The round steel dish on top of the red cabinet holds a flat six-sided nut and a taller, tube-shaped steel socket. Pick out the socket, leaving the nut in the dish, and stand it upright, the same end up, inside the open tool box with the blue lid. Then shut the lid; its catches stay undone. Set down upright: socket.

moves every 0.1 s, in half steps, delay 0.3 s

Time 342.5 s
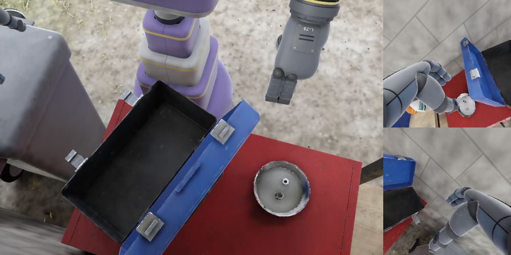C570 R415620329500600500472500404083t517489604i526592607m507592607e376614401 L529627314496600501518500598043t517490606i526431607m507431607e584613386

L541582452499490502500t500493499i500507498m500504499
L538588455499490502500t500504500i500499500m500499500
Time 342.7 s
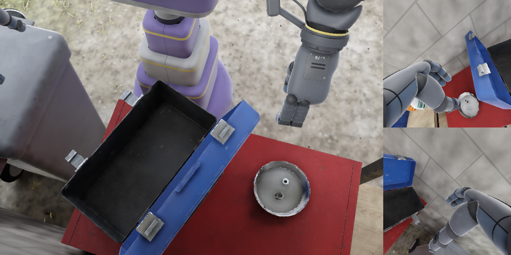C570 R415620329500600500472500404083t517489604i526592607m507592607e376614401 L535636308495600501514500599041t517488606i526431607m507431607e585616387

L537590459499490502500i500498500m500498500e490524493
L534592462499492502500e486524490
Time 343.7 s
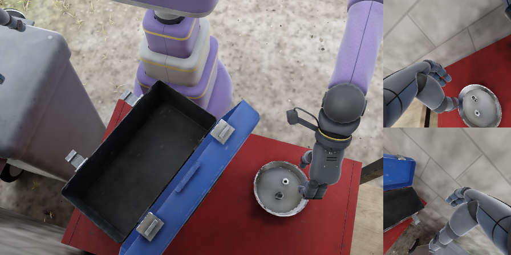C570 R415620329500600500472500404083t517489604i526592607m507592607e376614401 L553688287491600500499500600038t517487605i526433606m507433606e578631383

L505526497
hold
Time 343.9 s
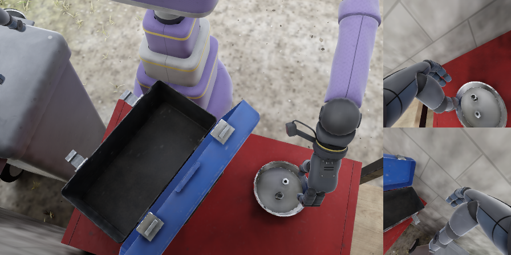C570 R415620329500600500472500404083t517489604i526592607m507592607e376614401 L554697285490600500498500600038t517487605i526433606m507433606e574636381

hold
hold
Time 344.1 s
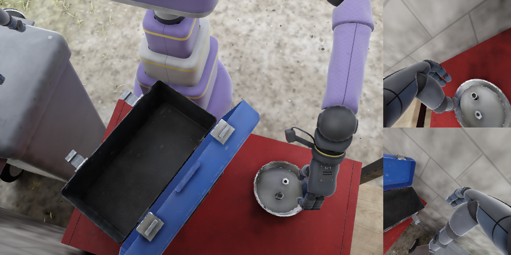C570 R415620329500600500472500404083t517489604i526592607m507592607e376614401 L555703284490600500496500600038t517487605i526433606m507433606e571639379

hold
hold
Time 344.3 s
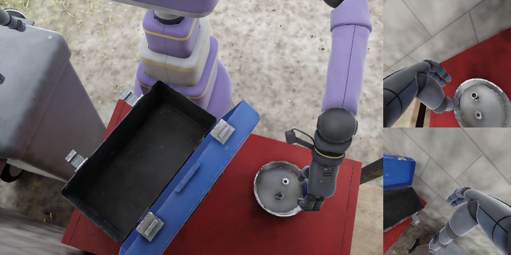C570 R415620329500600500472500404083t517489604i526592607m507592607e376614401 L555703284490600499496500600038t517487605i526433606m507433606e571640379

L496492505
L496490507
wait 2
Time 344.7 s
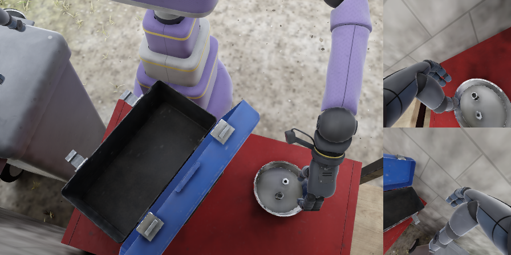C570 R415620329500600500472500404083t517489604i526592607m507592607e376614401 L555703284490600499496500600038t517487605i526433606m507433606e571639379

hold
L491514503
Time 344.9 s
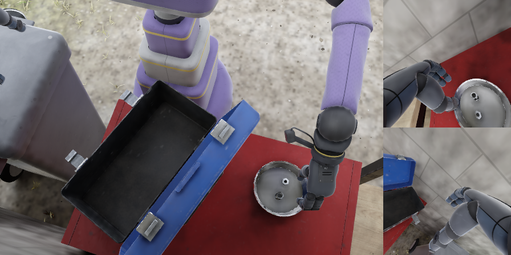C570 R415620329500600500472500404083t517489604i526592607m507592607e376614401 L555702284490600499496500600038t517487605i526433606m507433606e571639380

L482534505
L475552505
L475558505
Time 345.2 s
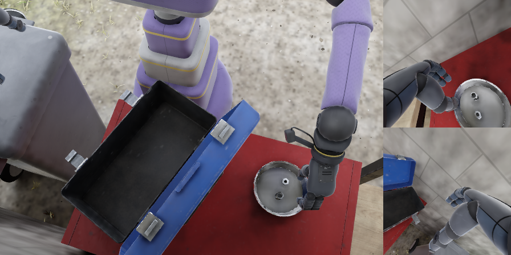C570 R415620329500600500472500404083t517489604i526592607m507592607e376614401 L555702284490600499496500600038t517487605i526433606m507433606e571639380

L475560505
L478554504
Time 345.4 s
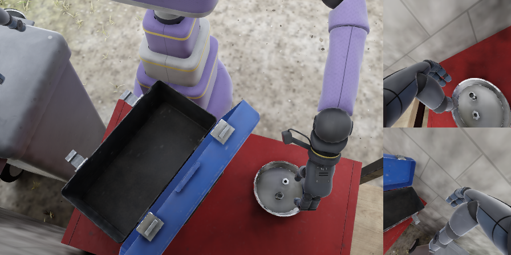C570 R415620329500600500472500404083t517489604i526592607m507592607e376614401 L553706284490600500496500600038t517487605i526433606m507433606e570641379

L482546503
L486538504
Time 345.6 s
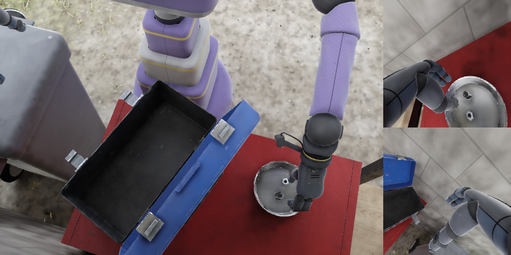C570 R415620329500600500472500404083t517489604i526592607m507592607e376614401 L551713284490600500496500600038t517487605i526433606m507433606e566644378

L488530505
L491524503
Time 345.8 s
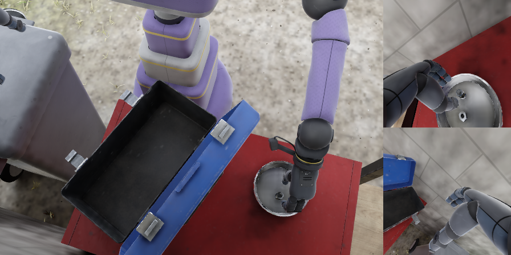C570 R415620329500600500472500404083t517489604i526592607m507592607e376614401 L549719285490600500496500600038t517487605i526433606m507433606e562647377

L494512505
hold
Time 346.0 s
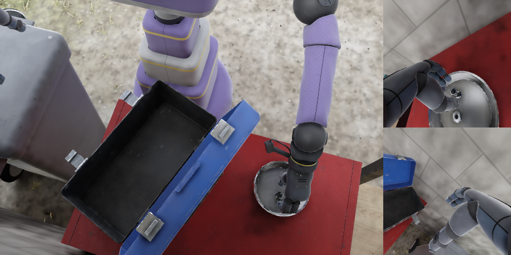C570 R415620329500600500472500404083t517489604i526592607m507592607e376614401 L547724285490600500496500600038t517487605i526433606m507433606e558650377

hold
hold
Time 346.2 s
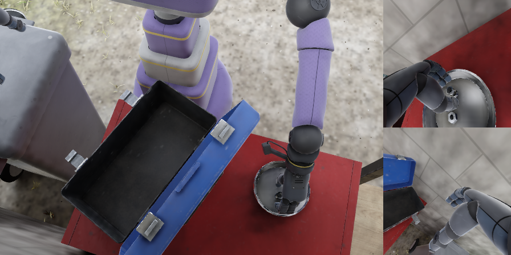C570 R415620329500600500472500404083t517489604i526592607m507592607e376614401 L546727285490600500496500600038t517487605i526433606m507433606e554652376

hold
hold
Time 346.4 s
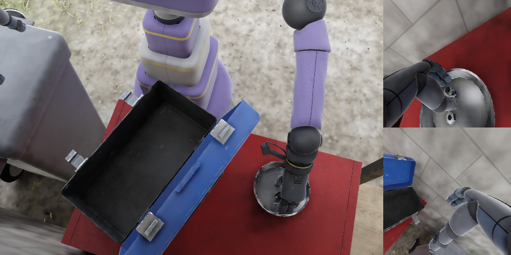C570 R415620329500600500472500404083t517489604i526592607m507592607e376614401 L546728285490600500496500600038t517487605i526433606m507433606e553652376

L498494506
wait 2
L498496506
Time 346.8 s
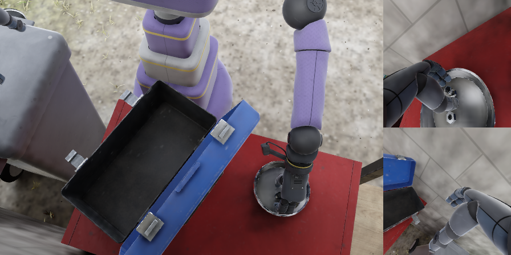C570 R415620329500600500472500404083t517489604i526592607m507592607e376614401 L546728285490600500496500600038t517487605i526433606m507433606e554652376

hold
L498498506t500495500i500505500m500505500
L498500506
L498502506t500495500
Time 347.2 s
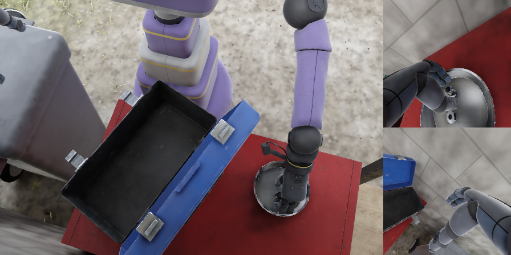C570 R415620329500600500472500404083t517489604i526592607m507592607e376614401 L547728285490600500496500600038t517487605i526433606m507433606e554652376

Lt500496500i500505500m500505500
Lt500497500i500504500m500504500
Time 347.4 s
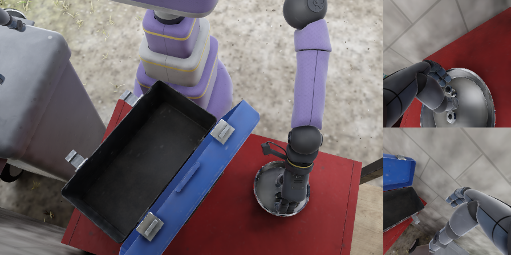C570 R415620329500600500472500404083t517489604i526592607m507592607e376614401 L547728285490600500496500600037t517486605i526433606m507433606e554652376

Lt500497500i500504500m500504500
Lt500497500i500504500m500504500
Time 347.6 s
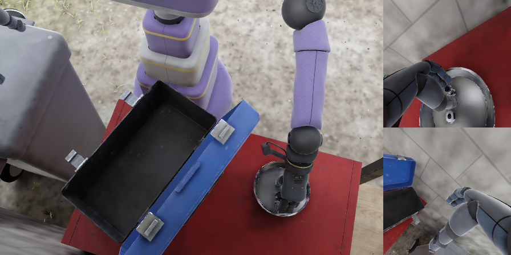C570 R415620329500600500472500404083t517489604i526592607m507592607e376614401 L547729285490600500496500600030t517483605i526437606m507437606e553652376

Lt500497500i500504500m500504500
Lt500497500i500504500m500504500
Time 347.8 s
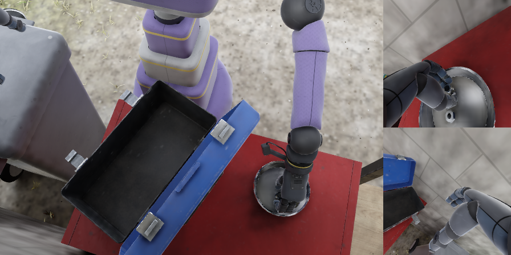C570 R415620329500600500472500404083t517489604i526592607m507592607e376614401 L547729285490600500496500600025t517481605i526440606m507440606e552652375

Lt500496500i500504500m500504500
Li500504500m500504500
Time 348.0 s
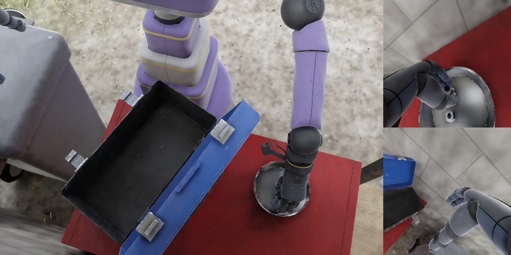C570 R415620329500600500472500404083t517489604i526592607m507592607e376614401 L547729285490600500496500600022t517479605i526442606m507442606e552652375

Lt500496500i500504500m500504500
Lt499501500i500505500m500499500
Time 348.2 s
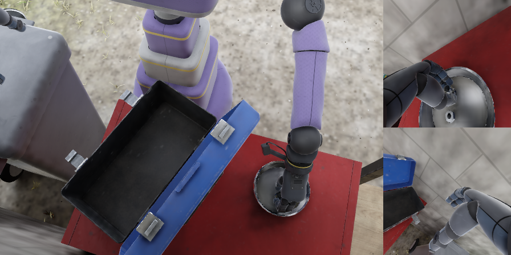C570 R415620329500600500472500404083t517489604i526592607m507592607e376614401 L547729285490600500496500600018t517478605i526444606m507444606e552652375

Li500505500m500499500
Li500505500
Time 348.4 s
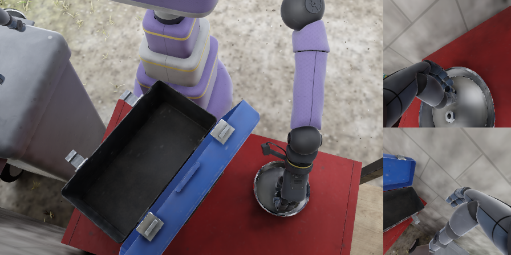C570 R415620329500600500472500404083t517489604i526592607m507592607e376614401 L547729285490600500496500600014t517476605i526446606m507446606e552652375

L499494504
L499488504i500505500
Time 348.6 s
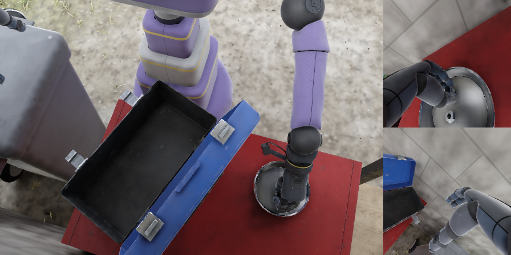C570 R415620329500600500472500404083t517489604i526592607m507592607e376614401 L547729285490600500496500600012t517476606i526448607m507448607e552652375

L498472506i500505500
L498452506502504501500t500496499i500502499m500501499e541474504
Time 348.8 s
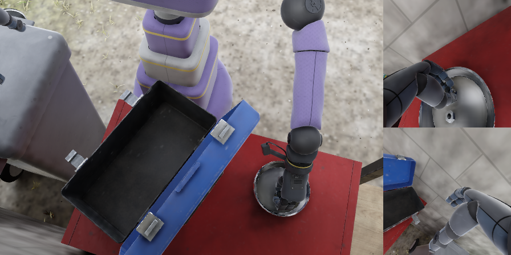C570 R415620329500600500472500404083t517489604i526592607m507592607e376614401 L547729285490600500496500600013t517477606i526448607m507448607e552652375

L496428505506510500500t501490498i500506498m500503499e542460498
L491406503510516501500t501485496i500509496m500505498e533454495
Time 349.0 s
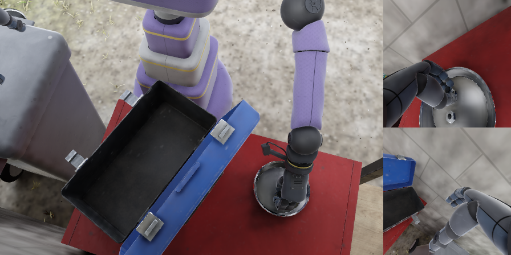C570 R415620329500600500472500404083t517489604i526592607m507592607e376614401 L547728285490600500496500600013t517478606i526449607m507449607e553652375

L486394504515522500500t501485496i500510496m500506498e520452489
L482388503517528499500e503450482
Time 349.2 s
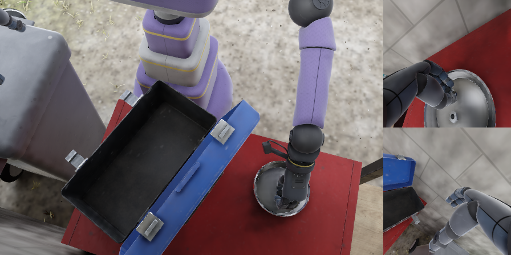C570 R415620329500600500472500404083t517489604i526592607m507592607e376614401 L547724285490600500497500600013t517478606i526449607m507449607e558650376

L478386504518530497500i500510495e490450476
R497496503 L472386504515530498500t499486496e481450473
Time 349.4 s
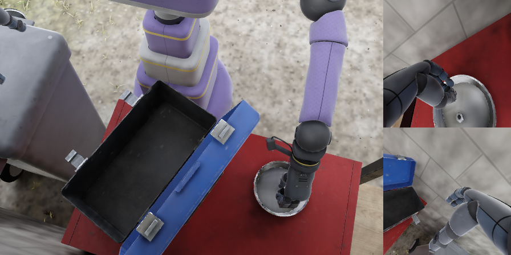C570 R415620329500600500472500404083t517489604i526592607m507592607e376614401 L546715285490599504503496600010t518475605i526450606m507450606e562645376

L469390507513526498500
L466392509511522497500
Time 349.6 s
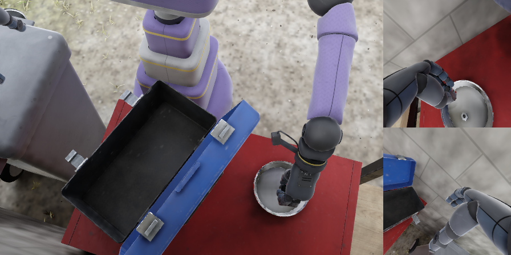C570 R415620329500600500472500404083t517489604i526592607m507592607e376614401 L545703285492599511513490599009t518475605i526450606m507450606e564639375

L463392512509518497500
L460394515505514497500
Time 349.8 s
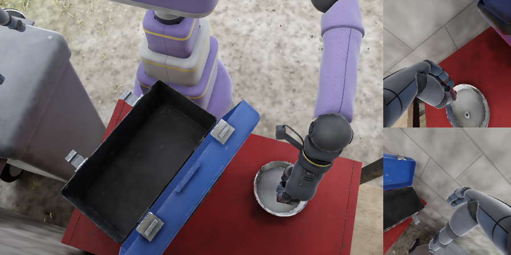C570 R415619329500600500472500404083t517489604i526592607m507592607e376614401 L541689285495598519526483595009t518475605i526450606m507450606e562631371

L454396520
L451400523498502501500
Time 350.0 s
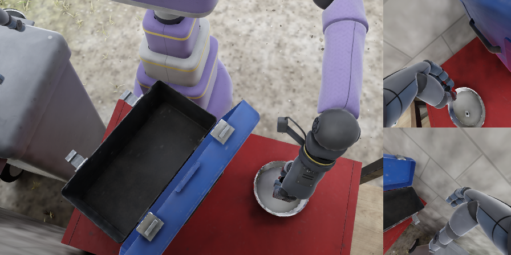C570 R415620329500600500472500404083t517489604i526592607m507592607e376614401 L539680286497597522531480593009t518475605i526450606m507450606e561629370

L446404528495498503500e510466503
L440408534491496503500e513470504
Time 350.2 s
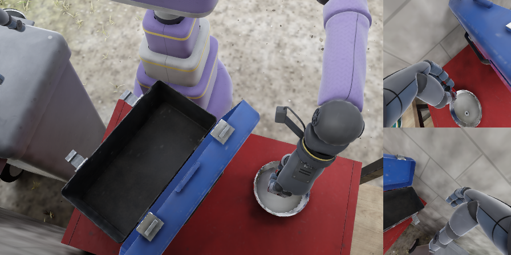C570 R415620329500600500472500404083t517489604i526592607m507592607e376614401 L535669287500597525536477590009t518475605i526450606m507450606e561624369

L432416540489492503500e513476506
L426428547486490504500t498486496e510482503
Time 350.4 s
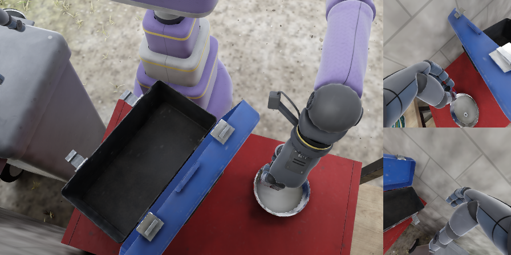C570 R415620329500600500472500404083t517489604i526592607m507592607e376614401 L530658289500597524537478590009t518475605i526450606m507450606e562621370

L418448553486490504500e507492504
L412468557486492504500e502494501
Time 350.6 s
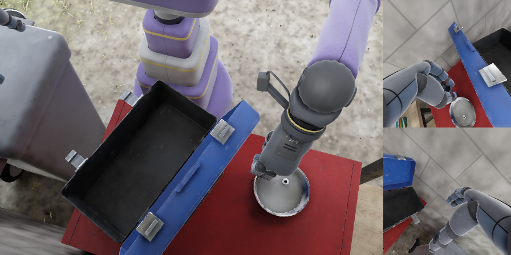C570 R415619329500600500472500404083t517489604i526592607m507592607e376614401 L522646293498598519535483592009t518475605i526450606m507450606e565616371

L409496561487496502500
L410522559489500501500
